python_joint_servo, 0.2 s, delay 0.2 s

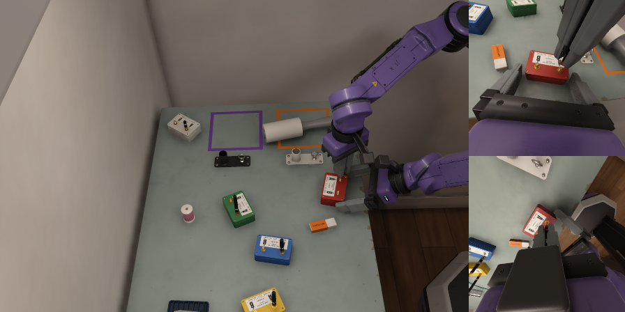R joints 114 14 65 68 88 100 -109, 586 -66 875, 0 0 -100, -82 -58 0, 8. L joints 135 -11 37 106 -120 -51 -29, 575 -42 821, 85 -15 -51, -17 -98 -1, 94. Torso joints 588. Base. Camera 703 692 1815, 12 -64 -76, -99 -8 -8
right.servo_j([1.990, 0.246, 1.142, 1.180, 1.529, 1.745, -1.907])
right.gripper.move(0.008)
left.servo_j([2.360, -0.201, 0.649, 1.850, -2.095, -0.892, -0.500])
left.gripper.move(0.094)
torso.move(0.588)
base.move(0.000, 0.000, 0.000)

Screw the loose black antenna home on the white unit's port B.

right.servo_j([2.077, 0.213, 1.143, 1.102, 1.549, 1.874, -2.002])
right.gripper.move(0.000)
left.servo_j([2.531, -0.135, 0.718, 1.963, -1.976, -0.866, -0.590])
